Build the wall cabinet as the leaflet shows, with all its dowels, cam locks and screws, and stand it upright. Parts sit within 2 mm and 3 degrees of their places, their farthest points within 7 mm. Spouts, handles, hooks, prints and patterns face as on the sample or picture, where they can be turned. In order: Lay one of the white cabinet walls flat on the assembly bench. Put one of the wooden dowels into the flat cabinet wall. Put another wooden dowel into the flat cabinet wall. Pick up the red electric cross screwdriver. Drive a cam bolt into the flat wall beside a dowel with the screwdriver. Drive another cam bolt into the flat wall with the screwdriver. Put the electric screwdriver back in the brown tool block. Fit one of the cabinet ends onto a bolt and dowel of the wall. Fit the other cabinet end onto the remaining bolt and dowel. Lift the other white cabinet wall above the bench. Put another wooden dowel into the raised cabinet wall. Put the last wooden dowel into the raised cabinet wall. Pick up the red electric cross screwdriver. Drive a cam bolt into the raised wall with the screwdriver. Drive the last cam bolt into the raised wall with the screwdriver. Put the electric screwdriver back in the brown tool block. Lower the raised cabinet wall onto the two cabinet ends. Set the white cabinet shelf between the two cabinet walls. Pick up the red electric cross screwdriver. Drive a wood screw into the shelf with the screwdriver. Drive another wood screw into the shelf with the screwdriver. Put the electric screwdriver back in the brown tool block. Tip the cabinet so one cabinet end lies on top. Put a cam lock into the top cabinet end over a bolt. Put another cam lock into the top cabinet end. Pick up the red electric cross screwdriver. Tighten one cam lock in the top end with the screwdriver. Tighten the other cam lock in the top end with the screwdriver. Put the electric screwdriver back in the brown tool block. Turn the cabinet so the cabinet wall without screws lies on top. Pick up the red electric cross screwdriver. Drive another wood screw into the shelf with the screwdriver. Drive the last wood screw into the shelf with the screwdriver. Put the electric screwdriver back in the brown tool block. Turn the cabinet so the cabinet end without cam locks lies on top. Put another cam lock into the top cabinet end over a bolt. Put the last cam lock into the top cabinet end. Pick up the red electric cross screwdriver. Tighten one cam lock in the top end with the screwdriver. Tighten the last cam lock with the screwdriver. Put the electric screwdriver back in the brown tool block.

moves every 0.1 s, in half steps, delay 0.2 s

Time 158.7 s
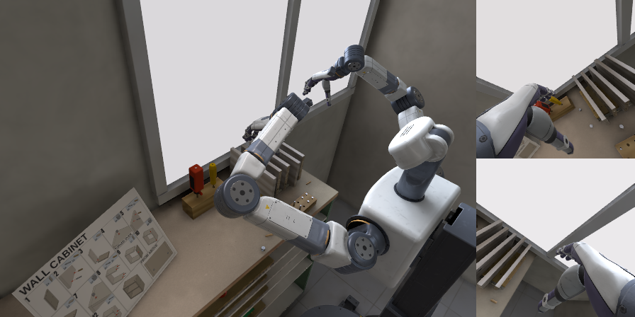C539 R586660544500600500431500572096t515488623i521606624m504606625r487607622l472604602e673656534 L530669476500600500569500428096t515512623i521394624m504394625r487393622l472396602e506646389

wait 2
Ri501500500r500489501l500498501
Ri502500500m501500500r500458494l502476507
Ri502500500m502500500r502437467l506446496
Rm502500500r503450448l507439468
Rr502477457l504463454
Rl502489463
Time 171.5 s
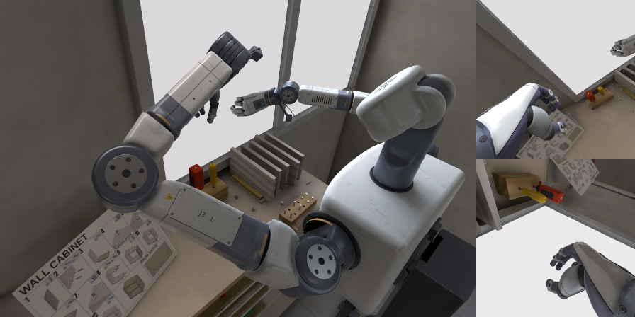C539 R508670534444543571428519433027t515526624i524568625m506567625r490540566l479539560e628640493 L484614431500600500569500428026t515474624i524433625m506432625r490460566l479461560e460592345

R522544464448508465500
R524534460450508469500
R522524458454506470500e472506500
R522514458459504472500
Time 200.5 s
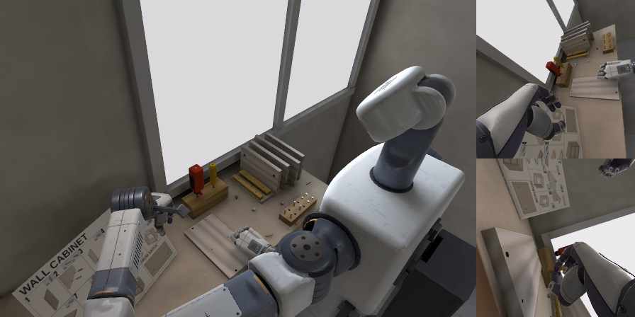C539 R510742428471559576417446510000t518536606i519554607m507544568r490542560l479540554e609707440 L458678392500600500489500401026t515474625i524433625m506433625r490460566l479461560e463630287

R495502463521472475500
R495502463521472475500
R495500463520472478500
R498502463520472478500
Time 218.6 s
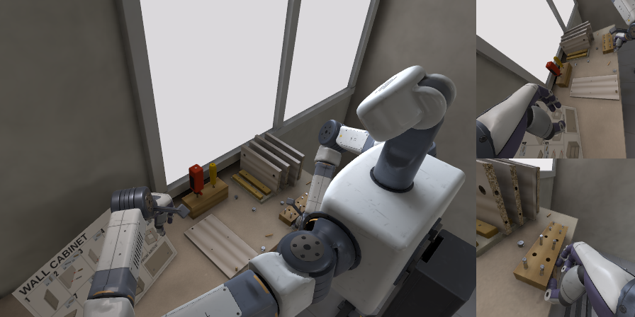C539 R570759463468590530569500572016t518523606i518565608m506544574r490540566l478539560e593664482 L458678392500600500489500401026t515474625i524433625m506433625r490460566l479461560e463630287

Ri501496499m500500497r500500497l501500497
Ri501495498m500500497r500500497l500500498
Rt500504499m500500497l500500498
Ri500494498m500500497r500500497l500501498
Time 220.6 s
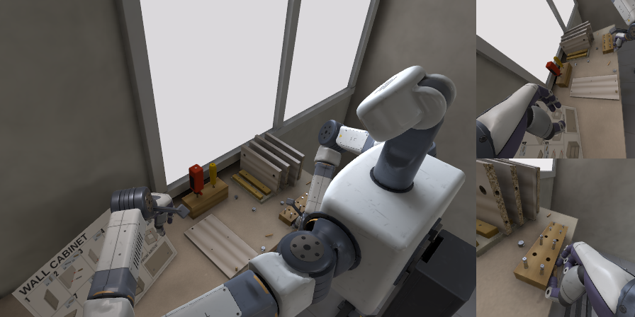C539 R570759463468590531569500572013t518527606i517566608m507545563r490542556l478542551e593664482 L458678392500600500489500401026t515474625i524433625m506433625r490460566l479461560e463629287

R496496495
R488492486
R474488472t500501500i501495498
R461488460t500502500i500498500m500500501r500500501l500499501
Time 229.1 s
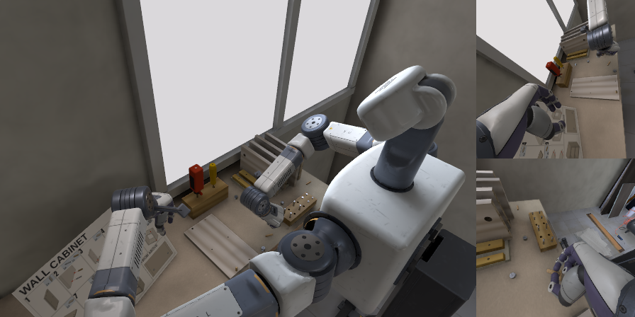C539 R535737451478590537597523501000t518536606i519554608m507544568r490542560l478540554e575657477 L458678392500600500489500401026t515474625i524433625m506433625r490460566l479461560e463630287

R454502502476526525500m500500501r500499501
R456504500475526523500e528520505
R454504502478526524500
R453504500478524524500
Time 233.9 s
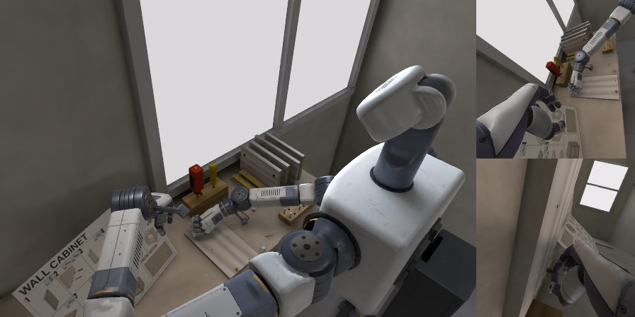C539 R465749448414544525472500404000t517535606i519554607m507544567r490542560l479540554e587698448 L458678392500600500489500401026t515474625i524433625m506433625r490460566l479461560e463629287

hold
hold
R500502500
hold
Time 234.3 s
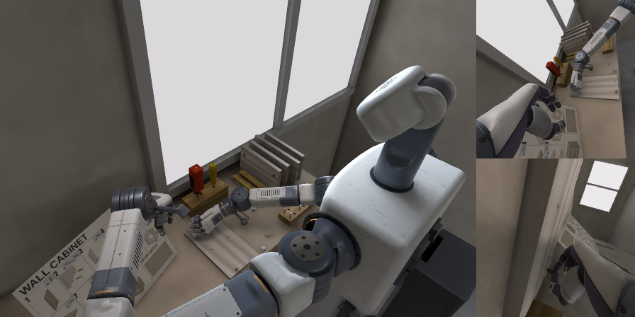C539 R465750448414544525472500404000t517535606i519554607m507544567r490542560l479540554e587698447 L458678392500600500489500401026t515474625i524433625m506433625r490460566l479461560e463629287

hold
hold
R500498500
R500496500
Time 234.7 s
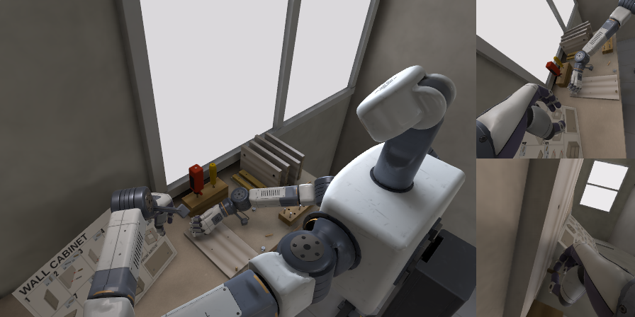C539 R465750448414544525472500404000t517535606i519554607m507544567r490542560l479540554e587698447 L458678392500600500489500401026t515474625i524433625m506433625r490460566l479461560e463629287

R500494500
hold
R498496501
hold
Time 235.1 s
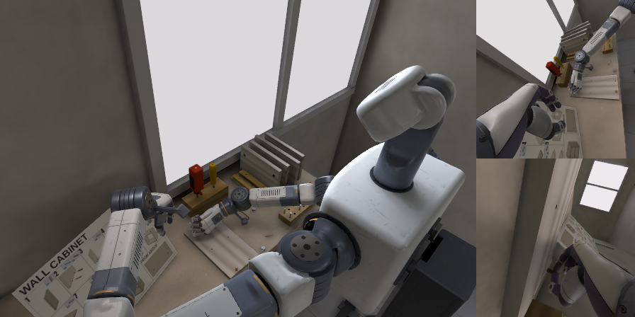C539 R465749448414544525472500404000t517535606i519554607m507544567r490542560l479540554e587698448 L458678392500600500489500401026t515474625i524433625m506433625r490460566l479461560e463629287

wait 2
R497500500
R494502499
R494504499
R497504500
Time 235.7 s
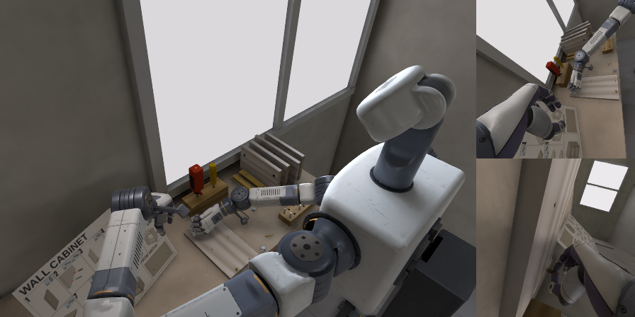C539 R465749448414544525472500404000t517535606i519554607m507544567r490542560l479540554e587698448 L458678392500600500489500401026t515474625i524433625m506433625r490460566l479461560e463629287

hold
hold
R500502500
R501502502
hold
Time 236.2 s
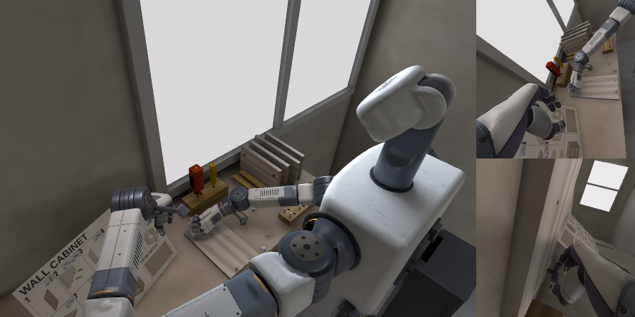C539 R464749448414544525472500404000t517535606i519554607m507544567r490542560l479540554e586697447 L458678392500600500489500401026t515474625i524433625m506433625r490460566l479461560e463629287

R500502500
hold
R500502500
hold
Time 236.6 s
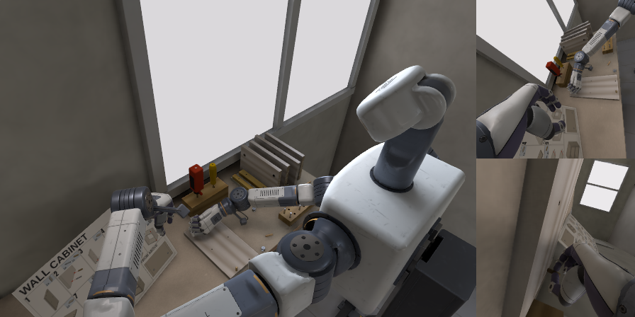C539 R464750448414544525472500404000t517535606i519554607m507544567r490542560l479540554e586697447 L458678392500600500489500401026t515474625i524433625m506433625r490460566l479461560e463629287

hold
R500502500
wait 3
R500502500
R500504500
R500504500
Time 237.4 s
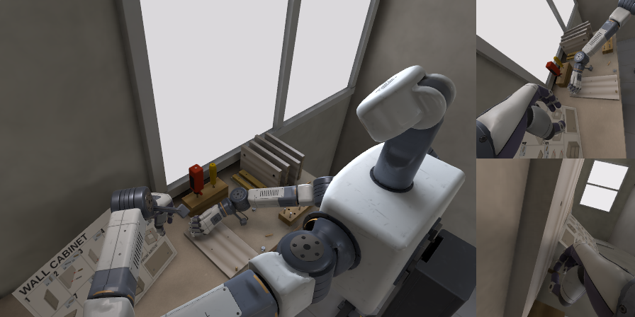C539 R464750448414544525472500404000t517535606i519554607m507544567r490542560l479540554e585698447 L458678392500600500489500401026t515474625i524433625m506433625r490460566l479461560e463629287

R500504500
hold
hold
Rt501502499
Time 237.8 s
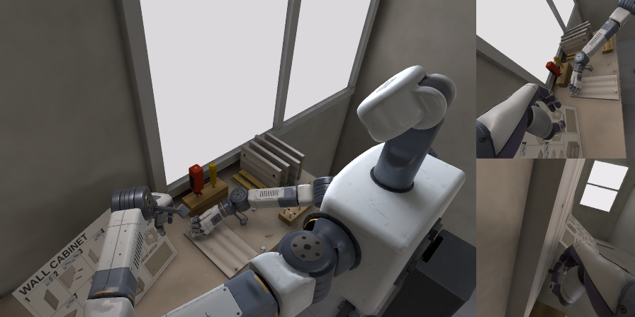C539 R464751448414544525472500404000t517536606i519554607m507544567r490542560l479540554e585698446 L458678392500600500489500401026t515474625i524433625m506433625r490460566l479461560e463629287

R498502501t501502500i500498500
Ri500497499
Rt501503499
Rt500501499i500498499
Rt500500499i500500499
Rt500497500i500502500
Rt500495500i500505500
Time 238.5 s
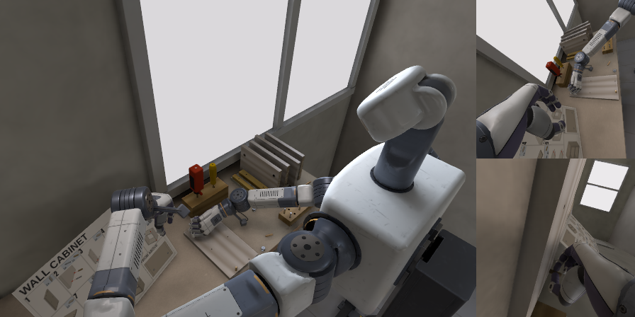C539 R464751448414544525472500404000t517536606i519554608m507544567r490542560l479540554e585698446 L458678392500600500489500401026t515474625i524433625m506433625r490460566l479461560e463629287

hold
Rt500500501i499505500m500500502r500499502l500500501
Rm500499504r500499503l500500502
Rm500499505r500499504
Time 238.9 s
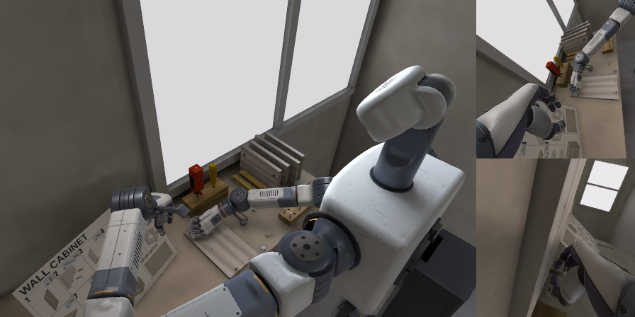C539 R464751449414544525472500404005t517531606i519558608m507544567r490542560l479540554e585698446 L458678392500600500489500401026t515474625i524433625m506433625r490460566l479461560e463629287

Rm500500502r500499503l500500502
Rm499500502r500500502
Rm499500502r500500502l500500502
R500498500499500498500
R500484500496500485500
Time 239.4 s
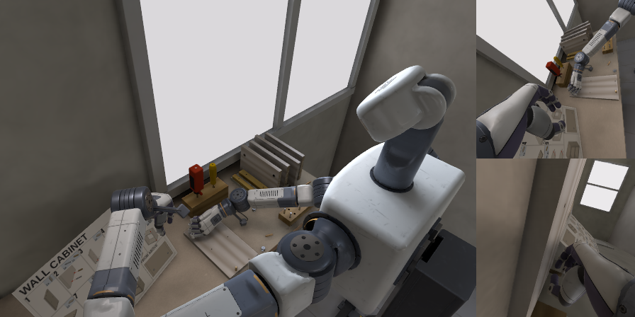C539 R464751448414544525472500404004t517533607i518561608m506543572r490540565l478540557e585698446 L458678392500600500489500401026t515474625i524433625m506433625r490460566l479461560e463629287

R497470500493500472500l501500501
R497466503489500465500
R497478503488500461500e467442554
R497488503488500461500l500499501e457444539
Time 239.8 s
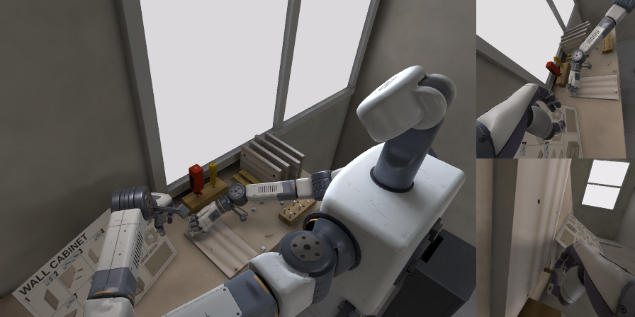C539 R464748448419554524472500404004t517533607i518561608m506543574r490540566l478540559e584694451 L458678392500600500489500401026t515474625i524433625m506433625r490460566l479461560e463629287

R497494503488500461500
R497498500488500461500
R497498500488500461500
R496498501489500462500
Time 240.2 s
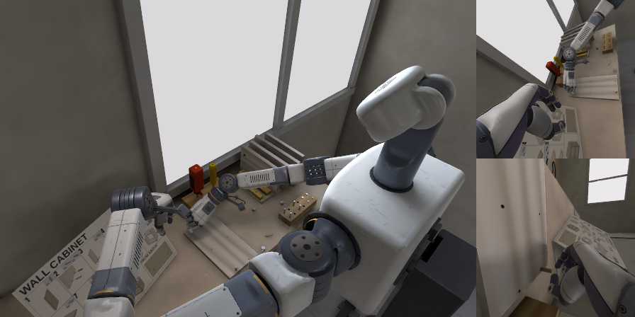C539 R464746449437575518472500404004t517533607i518561608m506543574r490540566l478539560e577684459 L458678392500600500489500401026t515474625i524433625m506433625r490460566l479461560e463630287

R497498503489500465500
R497498500494500477500e455466483
hold
R500500500500500497500
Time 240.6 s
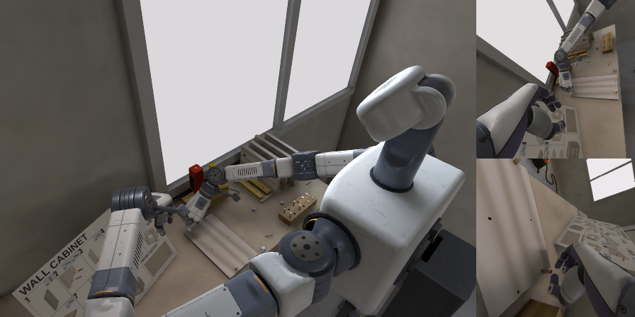C539 R464746449457589512472500404004t517533607i518561608m506543574r490540566l478539560e565676456 L458678392500600500489500401026t515474625i524433625m506433625r490460566l479461560e463630287

hold
hold
hold
Rt500505500i500495500
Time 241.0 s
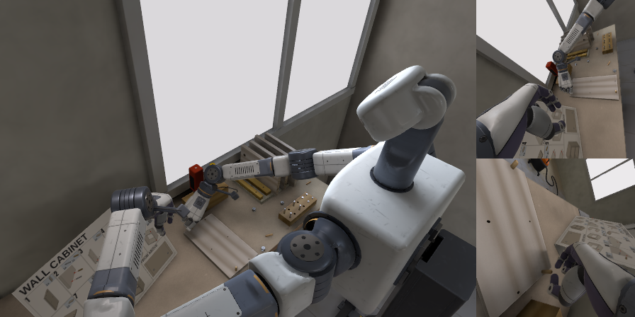C539 R464746449459591512472500404004t517533607i518561608m506543574r490540566l478539560e562673455 L458678392500600500489500401026t515474625i524433625m506433625r490460566l479461560e463629287

hold
R500502500i501495500
Ri501495500
Ri501495500
Rt500501500i500495500
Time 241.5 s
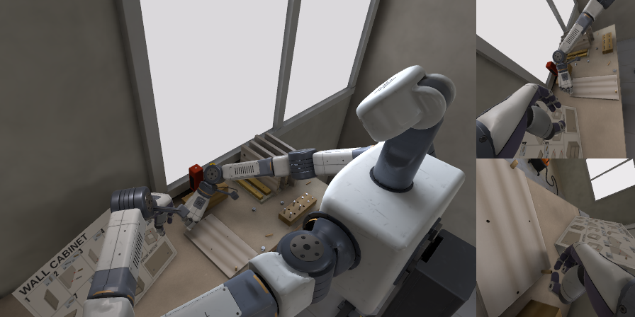C539 R464747449459591512472500404000t517537607i518557608m506543574r490540566l478539560e562673455 L458678392500600500489500401026t515474625i524433625m506433625r490460566l479461560e463629287

Rt500503500
Rt500504500
Rt500505499
Rt501502498i501496497m500500499r500500499l501500499e499492506
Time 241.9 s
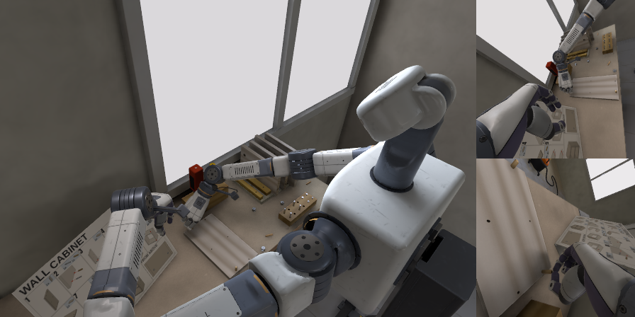C539 R464747449459591512472500404000t517539607i519552609m506543574r490540566l478539560e562674455 L458678392500600500489500401026t515474625i524433625m506433625r490460566l479461560e463629287

Ri501496497m500500497r500500497l501500498
Rl501500497
R500502500t500502499m500500497r500500497
Ri500498499r500501498l500501498
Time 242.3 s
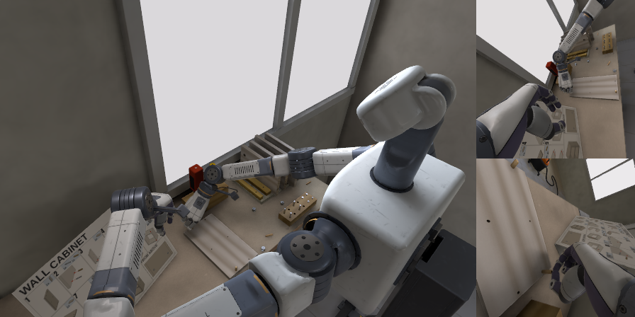C539 R464747449459591512472500404000t518540606i519551608m506543572r490540565l479539559e562673456 L458678392500600500489500401026t515474625i524433625m506433625r490460566l479461560e463629287

Rm500501498r500501498
Rl500501499
R502504499
R502508499l500500499
R500510500t500502499
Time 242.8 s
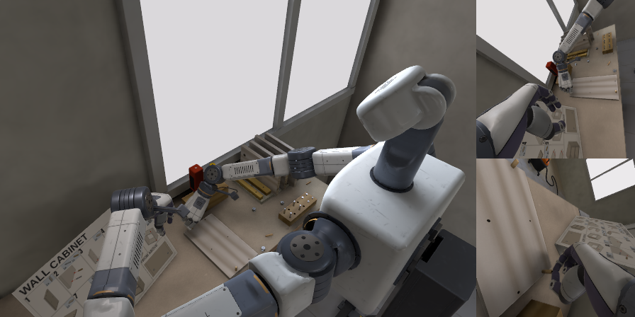C539 R464747449459591512472500404000t517540606i519551608m506544569r490541561l479540556e562673456 L458678392500600500489500401026t515474625i524433625m506433625r490460566l479461560e463629287

R498510501r500500499
R500512503t501507496i501494496
R500514503t502513493i503489493m500500499r500501499
R500516503t502515491i503487491m500500497r500501498l500501498
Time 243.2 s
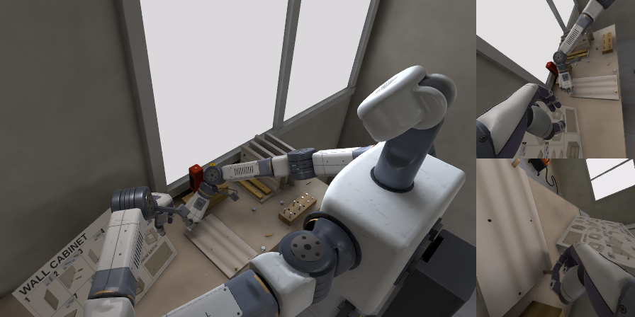C539 R464748448459591512472500404000t517540606i519551607m506544569r490541561l478540555e561673455 L458678392500600500489500401026t515474625i524433625m506433625r490460566l479461560e463629287

R500516503r500501497l501501498
R500518503m500500497l501501498
R498520501m500500497r500501498l500501498
Rr500501498
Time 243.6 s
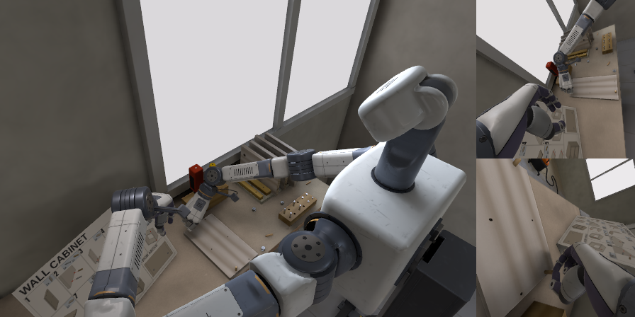C539 R464749448459590512472500404000t517540605i519550606m506544566r490542559l478541553e560673453 L458678391500600500489500401026t515474625i524433625m506433625r490460566l479461560e463629287

Ri503487492m500501498
hold
hold
R501520502
R501524502
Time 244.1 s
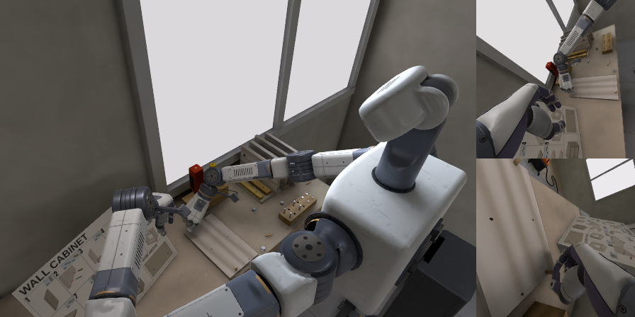C539 R464749448459590512472500404000t517540605i520550606m506545563r490543556l478542551e560673453 L459678391500600500489500401026t515474625i524433625m506433625r490460566l479461560e463629287

R500526503
R500528503
hold
hold
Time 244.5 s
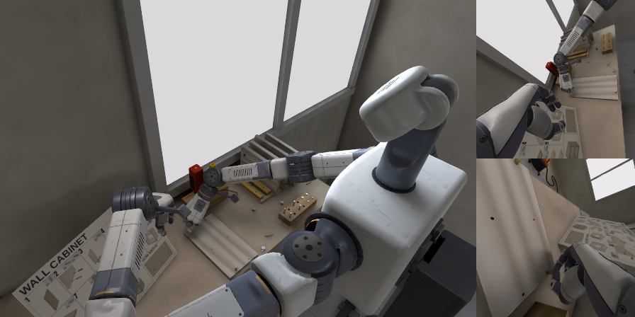C539 R464750448459590512472500404000t517540604i520550606m506545563r490543556l478542551e559673452 L459678391500600500489500401026t515474625i524433625m506433625r490460566l479461560e463629287

hold
R500504503
R503484500
R511466491
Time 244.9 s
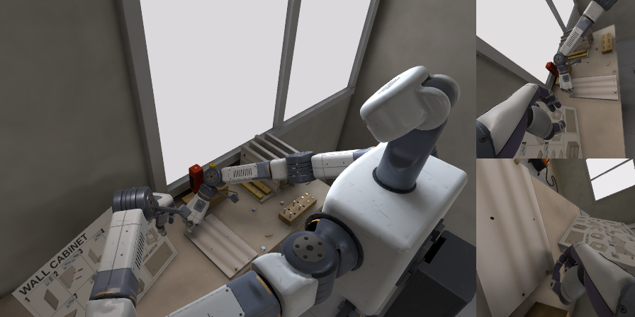C539 R464750448459590512472500404000t517540604i520550605m506545563r490543556l478542551e559673451 L459678391500600500489500401026t515474625i524433625m506433625r490460566l479461560e463629287

R520456478e547490560
R529468473i503487491
R528486474
R516498484
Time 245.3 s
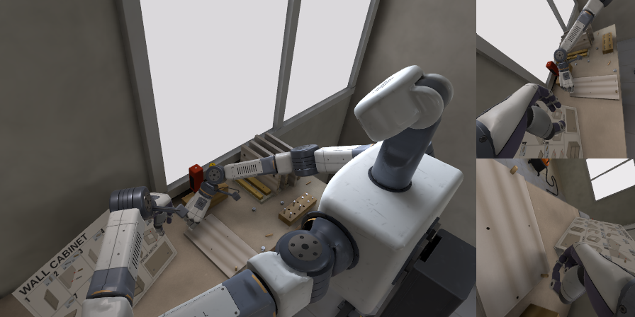C539 R466744446459591512472500404000t517540606i519550607m506545563r490543556l478542551e565673459 L458678392500600500489500401026t515474625i524433625m506433625r490460566l479461560e463630287

hold
hold
Rt502511494i502490494m500501498r499501498l500501498
R502500499t501505497i501495497
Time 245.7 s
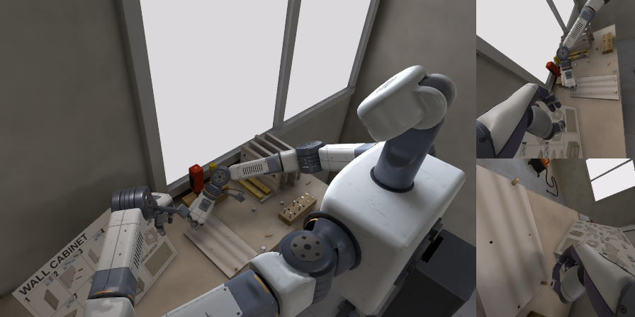C539 R469743443459591512472500404000t517540606i519550607m506545563r490543556l478542551e569673464 L458678392500600500489500401026t515474625i524433625m506433625r490460566l479461560e463629287

Rt500501500i500499500m500501498
Rt500500499i501500500m500499502r500500501l501499501
R500502500m500498504r500499503l501498503
Rm500498505r500498504l501498504
